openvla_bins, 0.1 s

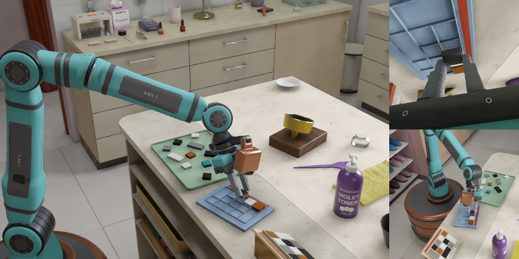R 138 174 1373, 34 93 13, 72 -35 61, 26. Camera 849, -3 -88 -47

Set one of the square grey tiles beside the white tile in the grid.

128 132 130 128 128 128 42
